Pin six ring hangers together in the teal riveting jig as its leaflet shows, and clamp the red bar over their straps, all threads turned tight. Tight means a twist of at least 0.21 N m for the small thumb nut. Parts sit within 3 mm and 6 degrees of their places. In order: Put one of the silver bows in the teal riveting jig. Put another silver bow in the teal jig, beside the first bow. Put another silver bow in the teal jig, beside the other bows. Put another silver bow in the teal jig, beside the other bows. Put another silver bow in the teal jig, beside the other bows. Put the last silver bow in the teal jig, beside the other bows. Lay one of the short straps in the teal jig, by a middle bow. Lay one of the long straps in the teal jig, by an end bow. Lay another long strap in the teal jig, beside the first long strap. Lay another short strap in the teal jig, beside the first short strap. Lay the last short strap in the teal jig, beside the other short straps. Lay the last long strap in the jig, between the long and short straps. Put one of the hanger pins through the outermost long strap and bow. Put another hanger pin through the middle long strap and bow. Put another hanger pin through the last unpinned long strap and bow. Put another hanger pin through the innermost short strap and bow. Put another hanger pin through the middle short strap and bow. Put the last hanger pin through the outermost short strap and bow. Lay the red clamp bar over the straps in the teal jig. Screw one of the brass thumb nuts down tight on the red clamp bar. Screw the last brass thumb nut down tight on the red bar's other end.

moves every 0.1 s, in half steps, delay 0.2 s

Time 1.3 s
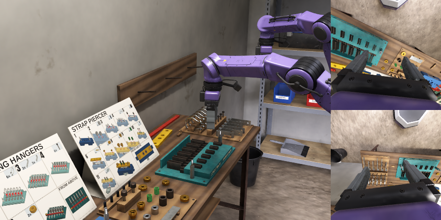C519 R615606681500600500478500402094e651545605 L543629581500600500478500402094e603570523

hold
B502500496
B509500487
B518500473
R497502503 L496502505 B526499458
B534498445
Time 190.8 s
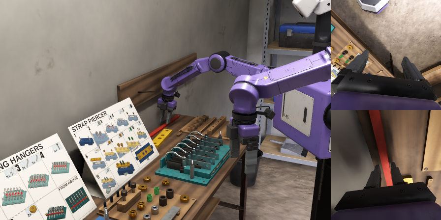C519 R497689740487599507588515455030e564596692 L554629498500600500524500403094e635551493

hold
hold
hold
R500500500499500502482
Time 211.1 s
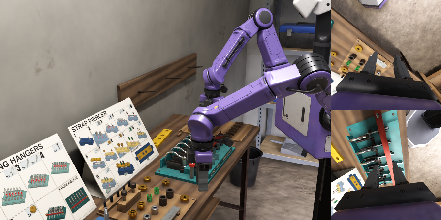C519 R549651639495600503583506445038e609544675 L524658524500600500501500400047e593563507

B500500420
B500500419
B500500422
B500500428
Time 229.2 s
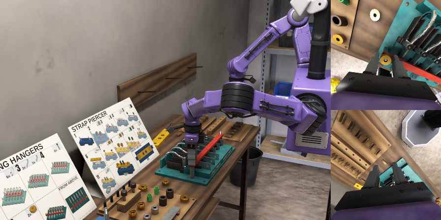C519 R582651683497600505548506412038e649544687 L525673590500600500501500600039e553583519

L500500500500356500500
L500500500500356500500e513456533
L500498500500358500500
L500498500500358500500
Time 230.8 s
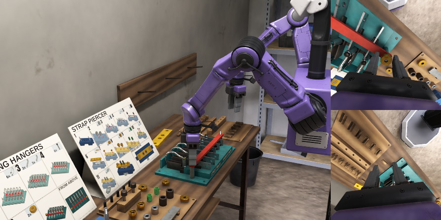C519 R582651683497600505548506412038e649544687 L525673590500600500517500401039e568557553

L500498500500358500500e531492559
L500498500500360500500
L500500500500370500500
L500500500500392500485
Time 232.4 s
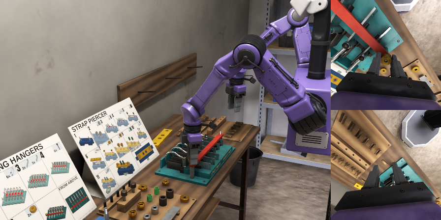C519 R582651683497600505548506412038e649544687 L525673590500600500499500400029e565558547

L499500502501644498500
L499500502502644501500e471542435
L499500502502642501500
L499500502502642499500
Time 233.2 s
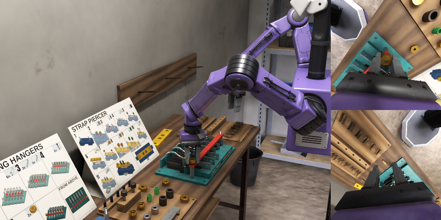C519 R582651683497600505548506412038e649544687 L525673590500600500401500511029e556572528

L501500502501644498500
L501500502501644498500
L501500502501644498500
L501500502500640500500e491542474
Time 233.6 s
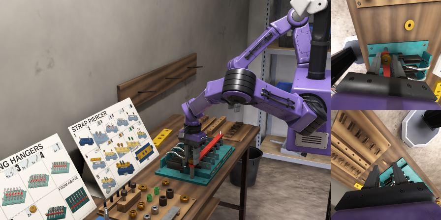C519 R582651683497600505548506412038e649544687 L525674590500600500441500581029e554580521

L501500502500632500500
L502500501500614500500
L502500501500578500500
hold
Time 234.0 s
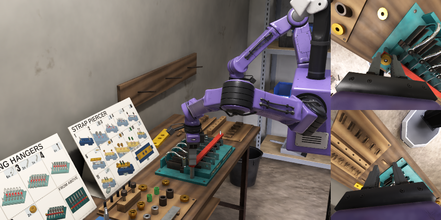C519 R582651683497600505548506412038e649544687 L525674590500600500517500599029e553586518

hold
hold
hold
L502500501500466500510
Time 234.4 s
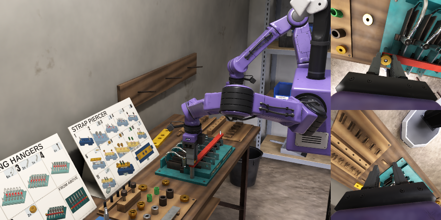C519 R582651683497600505548506412038e649544687 L525674590500600500541500591029e552587517

L502500501501430498509e502486507
L502500501500392500500
L500500500500372500500
L500500500500360500500e508462523
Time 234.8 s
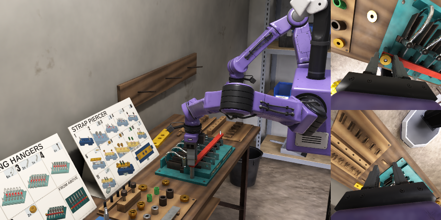C519 R582651683497600505548506412038e649544687 L525674590500600500511500599038e553585518

L500500500500358500500
L500500500500356500500
L498498499500356500500e513458533
L500498500500356500500
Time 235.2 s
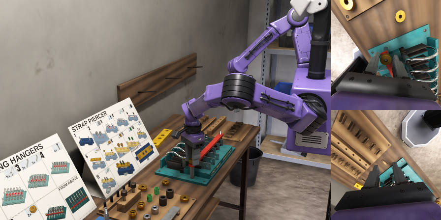C519 R582651683497600505548506412038e649544687 L525674590500600500435500576038e554578523

L500498500500358500500
L500498500500358500500e519454543
L500500500500358500500
L500500500500356500500
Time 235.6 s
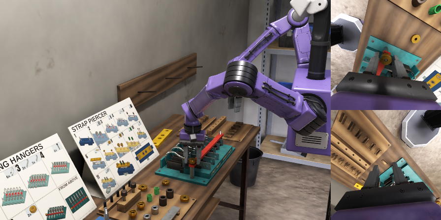C519 R582651683497600505548506412038e649544687 L525674590500600500400500503038e557570529

L501500498500356500500e523458555
L500498500500356500500
L500498500500358500500
L500500500500358500500
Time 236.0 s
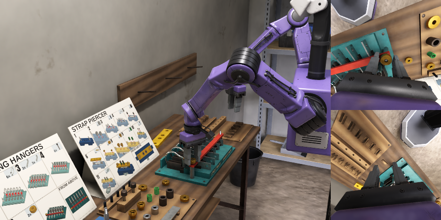C519 R582651683497600505548506412038e649544687 L525674590500600500431500428038e561563538

L498500499500358500500
L500500500500358500500e530476561
L500498500500358500500
L500500500500358500500
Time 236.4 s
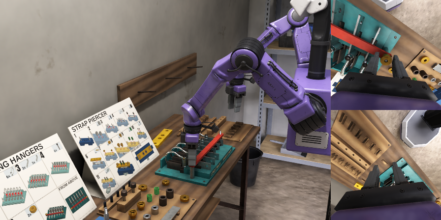C519 R582651683497600505548506412038e649544687 L525674590500600500507500400038e566558550

L500500500500358500500
L500500500500358500500
L500500500500360500500
L500498500500368500500e529498550
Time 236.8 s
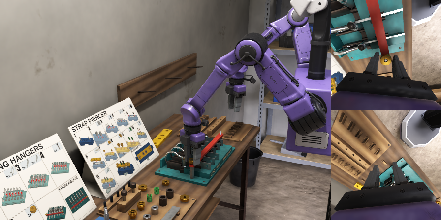C519 R582651683497600505548506412038e649544687 L525674590500600500578500438038e572555561

L498498499499392502486
L500500500499458502500
L500500500500532500500
L500500500500594500500
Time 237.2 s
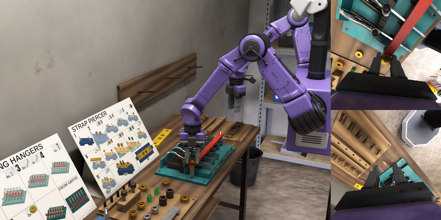C519 R582651683497600505548506412038e649544687 L525674590500600500600500497029e576555568

L500500500500626500494
L500500500500638500500e467504436
L500500500500642500500
L500500500501642498500
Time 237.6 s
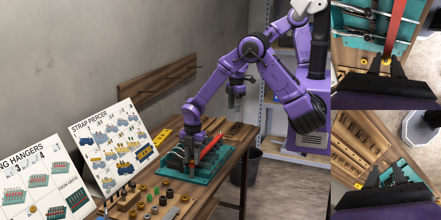C519 R582651683497600505548506412038e649544687 L525674590500600499580500440029e572555561

L500500500501642498500
L500500500501642498500
L500500500501642498500e465528429
L499500502501644498500
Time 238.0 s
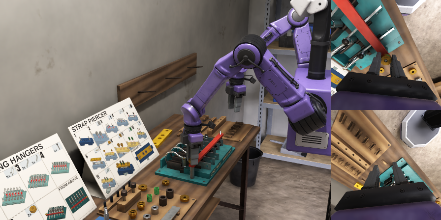C519 R582651683497600505548506412038e649544687 L525674590500600500509500400029e567557550

L499500502501644498500
L499500502501642498500
L499500502501642498500e469544435
L499500502502642499500
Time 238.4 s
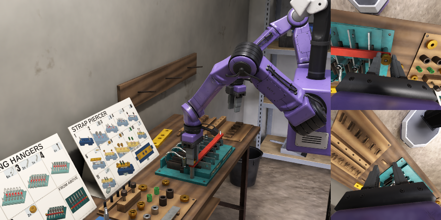C519 R582651683497600505548506412038e649544687 L525674590500600499432499426029e561563539

L499500502502642499500
L499500502502642499500e477550445
L499500502501642498500
L501500502500644500500
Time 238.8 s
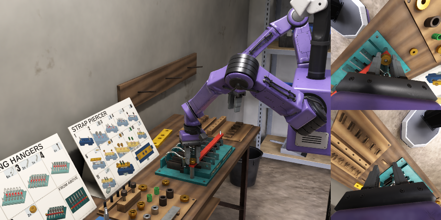C519 R582651683497600505548506412038e649544687 L525674590500600500400500500029e557570529

L501500502501644498500e485550460
L501500502501644498500
L501500502501642498500
L501500502501642498500e488546471
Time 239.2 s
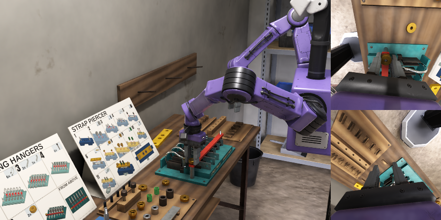C519 R582651683497600505548506412038e649544687 L525674590500600499433500574029e554578523

L501500502501640498500
L501500502501632498500
L502500501501616498500
L502500501500578500500
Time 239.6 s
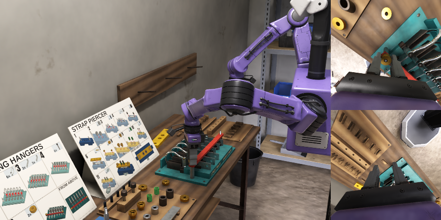C519 R582651683497600505548506412038e649544687 L525674590500600500508500600029e552585518

hold
hold
hold
hold
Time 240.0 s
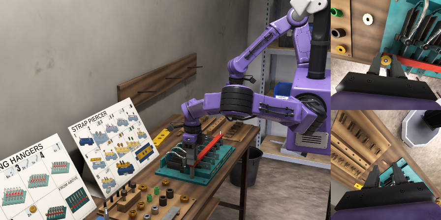C519 R582651683497600505548506412038e649544687 L525674590500600500541500591029e552587517

hold
L502500501500466500510e502496501
L502500501502430501500
L500500500500392500500
L500498500500372500500e506468516
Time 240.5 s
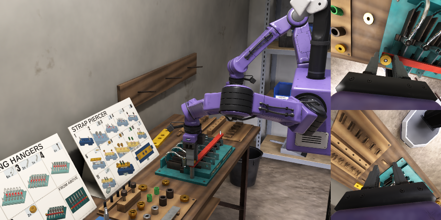C519 R582651683497600505548506412038e649544687 L525674590500600500526500596039e552587518

L500500500500362500500
L500500500500358500500
L500500500500356500500e510458528
L500498500500356500500
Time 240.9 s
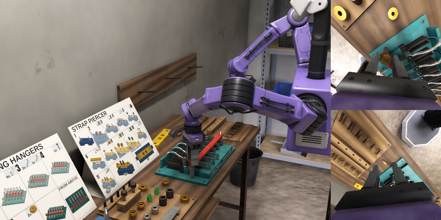C519 R582651683497600505548506412038e649544687 L525674590500600500452500588039e554581521

L500498500500356500500
L500500500500358500500e517454541
L500500500500356500500
L500500500500358500500e519456547
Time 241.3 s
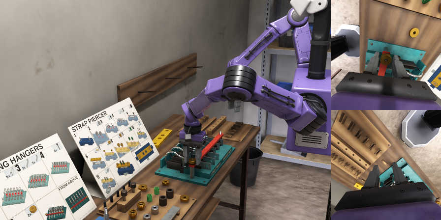C519 R582651683497600505548506412038e649544687 L525674590500600500403500523039e556573527

L500498500500356500500
L500498500500358500500
L500500500500356500500e527460558
L500500500500358500500
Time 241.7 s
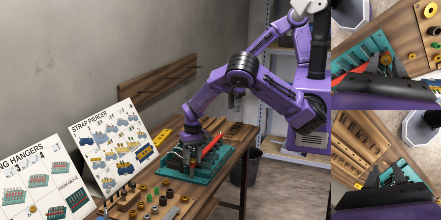C519 R582651683497600505548506412038e649544687 L525674590500600500417500444039e560565536

L500500500500358500500
L500498500500358500500
L500498500500358500500e529474563
L500498500500358500500
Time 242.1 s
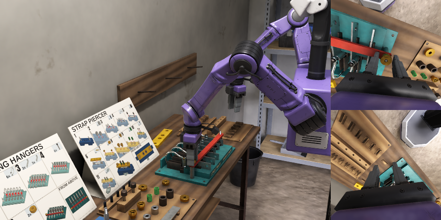C519 R582651683497600505548506412038e649544687 L525674590500600500486500401039e565559546

L500500500500358500500
L498500499500356500500
L498500499500356500500
L500500500500360500500e529494557
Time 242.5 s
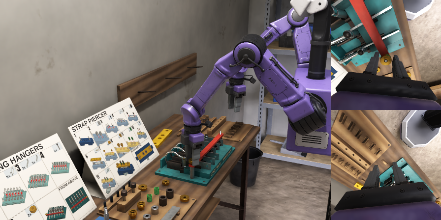C519 R582651683497600505548506412038e649544687 L525674590500600500564500423039e570556557

L500500500500370500500
L500500500500392500485
L500500500500458500500
L500500500500530500500
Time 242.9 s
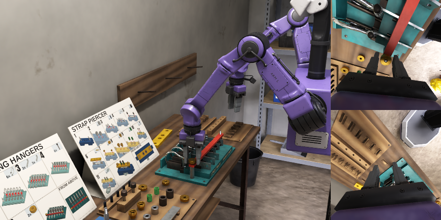C519 R582651683497600505548506412038e649544687 L525674590500600500599500489039e574555567

L500500500500594500500
L500500500500626500500
L500500500502640501493e469504435
L500500500502642501500
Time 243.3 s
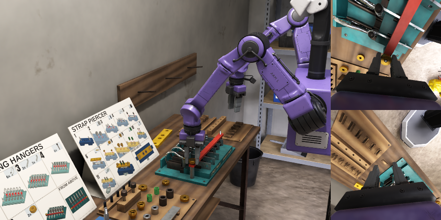C519 R582651683497600505548506412038e649544687 L525674590500600499591500458029e573555563

L500500500502642501500
L500500500501642498504e465518427
L500500500501644498500
L500500500501644498500
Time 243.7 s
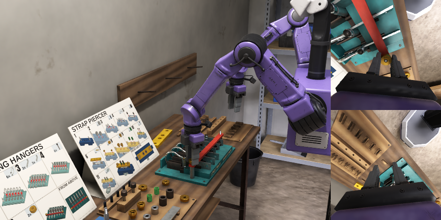C519 R582651683497600505548506412038e649544687 L525674590500600500530500405029e568557553

L499500502502642499500
L499500502502642501500e468536430
L499500502502642501500
L499500502500642500500
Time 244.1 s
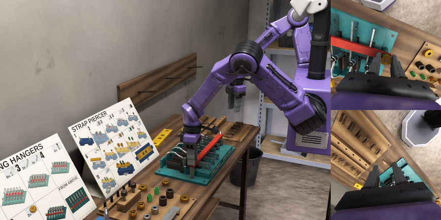C519 R582651683497600505548506412038e649544687 L525674590500600499449500414029e562562541

L499500502501642498500e472548438
L499500502501642498500
L499500502501644498500
L499500502502644499500
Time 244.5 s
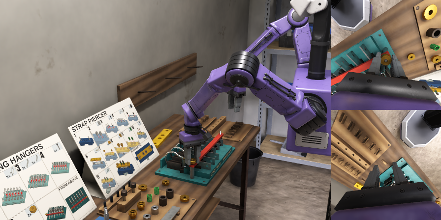C519 R582651683497600505548506412038e649544687 L525674590500600499402500479029e558569531

L499500502502644501500e482550455
L499500502500642500500
L499500502500642500500
L499500502500642500500e489546467
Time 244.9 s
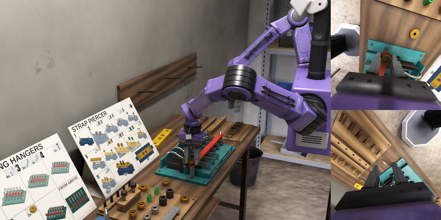C519 R582651683497600505548506412038e649544687 L525674590500600500419500559029e555577524

L501500502501644498500
L501500502501642498500
L501500502501632498500
L500500500502614501500e495534482
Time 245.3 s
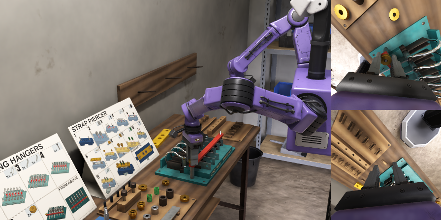C519 R582651683497600505548506412038e649544687 L525674590500600500489500599029e553584519

L500500500502576501500
L500500500502540501500
hold
hold
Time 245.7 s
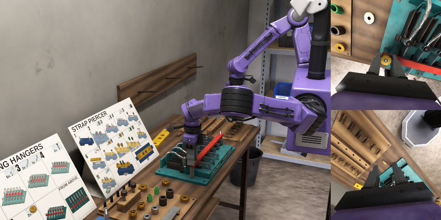C519 R582651683497600505548506412038e649544687 L525674590500600500540500592029e552588517

hold
L500500500500466500510
L500500500500428500509
L502500501500390500500e504472516
L502500501500372500500
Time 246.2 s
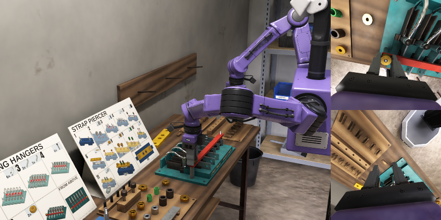C519 R582651683497600505548506412038e649544687 L525674590500600500533500594039e552587517

L502500501500362500500
L500498500500358500500e509462526
L500498500500356500500
L500498500500356500500
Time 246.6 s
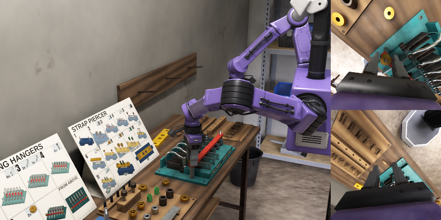C519 R582651683497600505548506412038e649544687 L525674590500600500461500592038e553581521

L500500500500358500500e513456535
L500500500500358500500
L500500500500358500500
L500500500500356500500e520454545
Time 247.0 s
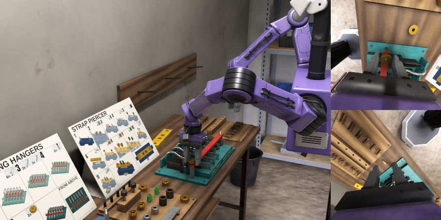C519 R582651683497600505548506412038e649544687 L525674590500600500406500533038e556574527

L500498500500356500500
L500498500500356500500
L500498500500358500500e525458557
L500500500500358500500
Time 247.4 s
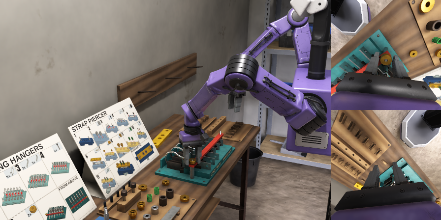C519 R582651683497600505548506412038e649544687 L525674590500600500412500453038e559566535

L500500500500358500500
L500500500500356500500e529470563
L500498500500358500500
L500498500500358500500
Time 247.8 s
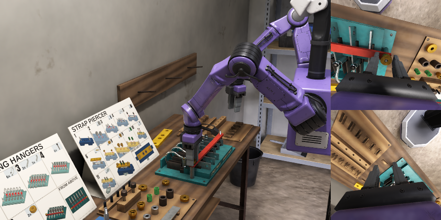C519 R582651683497600505548506412038e649544687 L525674590500600500476500403038e564560546

L500500500500358500500
L500500500500358500500
L498500499500358500500e530490561
L498500499500360500500
